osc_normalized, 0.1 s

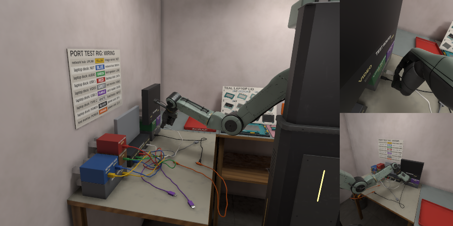R 400 667 81, -1 37 -93, 100 -4 -3, 0, tips 22 46 129, 25 64 131, 8 55 75, -13 52 67. Base. Camera -871 313 545, 94 23 -27, 24 -97 1

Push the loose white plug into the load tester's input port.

[0.000, 0.000, 0.000, 0.000, 0.000, 0.000, 1.00, 0.005, -0.005, 0.006, 0.000, 0.007, 0.008, 0.000, 0.000, 0.000, 0.000, 0.000, 0.000, 0.000, 0.000, 0.000]
